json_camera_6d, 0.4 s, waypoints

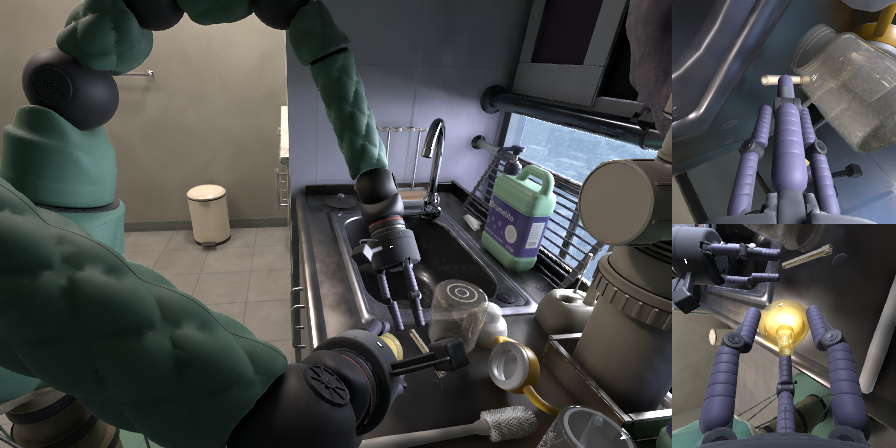R 54 164 437, 33 15 93, 71 61 -35, 51. L 125 158 570, 21 93 -30, 94 -27 -20, 33. Camera 428, 3 -90 -44
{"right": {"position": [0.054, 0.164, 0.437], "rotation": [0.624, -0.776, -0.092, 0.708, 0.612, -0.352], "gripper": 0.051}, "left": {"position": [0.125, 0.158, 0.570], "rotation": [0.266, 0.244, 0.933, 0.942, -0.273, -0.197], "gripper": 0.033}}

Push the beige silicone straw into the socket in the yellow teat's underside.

{"right": {"position": [0.052, 0.163, 0.438], "rotation": [0.624, -0.776, -0.091, 0.709, 0.611, -0.352], "gripper": 0.049}, "left": {"position": [0.125, 0.158, 0.570], "rotation": [0.266, 0.244, 0.933, 0.942, -0.273, -0.197], "gripper": 0.033}}
